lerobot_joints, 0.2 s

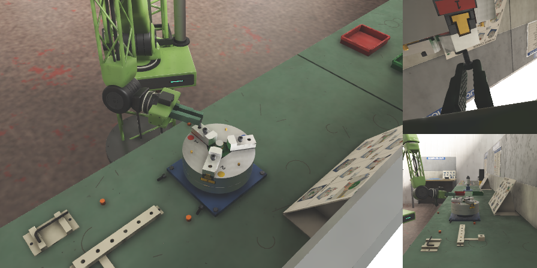R joints 8 29 137 110 79 13, 706 136 165, 49 86 -10, -87 50 0, 12. Torso joints 567. Base. Camera 1393 -28 838, -68 16 -72, 20 98 2
{"j1.pos": 7.8, "j2.pos": 29.4, "j3.pos": 137.1, "j4.pos": 110.2, "j5.pos": 79.4, "j6.pos": 12.7, "grip.pos": 11, "t1.pos": 567.3, "forward.pos": 0.0, "left.pos": 0.0, "turn_left.pos": 0.0}

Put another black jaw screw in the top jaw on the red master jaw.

{"j1.pos": 7.8, "j2.pos": 29.7, "j3.pos": 137.2, "j4.pos": 110.3, "j5.pos": 79.9, "j6.pos": 12.2, "grip.pos": 0, "t1.pos": 567.3, "forward.pos": 0.1, "left.pos": -0.2, "turn_left.pos": 0.0}
